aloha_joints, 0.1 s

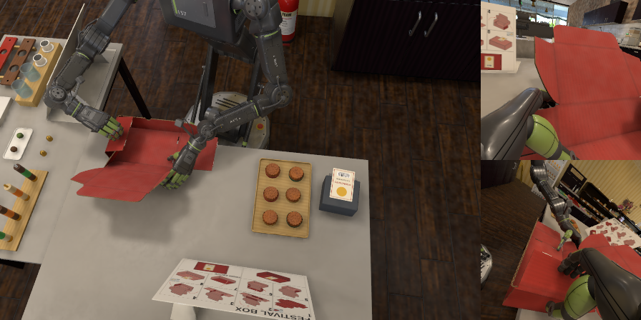R joints 42 30 -28 67 91 -90 -77, 502 -185 878, -6 23 -97, -2 97 24, 56, tips 15 11 124, 21 81 125, 4 83 125, -12 84 122, -28 86 109. L joints 22 26 -49 89 -9 -30 100, 553 57 808, 36 -64 -68, -93 -33 -18, 96, tips 15 12 123, 21 -105 124, 4 -106 125, -12 -107 122, -29 -106 101. Torso joints 459. Base. Camera 916 570 2011, -38 -21 -90, -40 91 -4
[0.378, 0.452, -0.849, 1.559, -0.150, -0.530, 1.738, 1.00, 0.015, 0.012, 0.123, 0.021, -0.105, 0.124, 0.004, -0.106, 0.125, -0.012, -0.107, 0.122, -0.029, -0.106, 0.101, 0.727, 0.530, -0.489, 1.172, 1.587, -1.571, -1.341, 0.59, 0.015, 0.011, 0.124, 0.021, 0.081, 0.125, 0.004, 0.083, 0.125, -0.012, 0.084, 0.122, -0.028, 0.086, 0.109, 0.459, 0.000, 0.000, 0.000]

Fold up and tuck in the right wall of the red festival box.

[0.371, 0.442, -0.844, 1.545, -0.159, -0.517, 1.743, 1.00, 0.015, 0.012, 0.123, 0.021, -0.105, 0.124, 0.004, -0.106, 0.125, -0.012, -0.107, 0.122, -0.029, -0.105, 0.101, 0.727, 0.528, -0.491, 1.173, 1.583, -1.567, -1.340, 0.61, 0.016, 0.011, 0.124, 0.021, 0.085, 0.126, 0.004, 0.083, 0.125, -0.012, 0.083, 0.122, -0.027, 0.086, 0.110, 0.459, 0.000, 0.000, 0.000]
